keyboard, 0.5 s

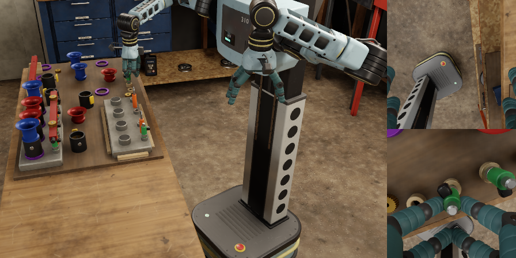R -250 779 1635, 0 100 0, 15 0 99, 10, tips 19 -13 129, 19 14 130, -19 5 127, -19 -5 127. L 165 531 990, 0 100 0, -100 0 -9, 112, tips 19 66 131, 19 -66 131, -19 -66 131, -19 66 131. Base. Camera 1702, 0 54 84, 100 -1 0

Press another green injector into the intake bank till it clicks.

R> d6 r94 s43 q22 x10
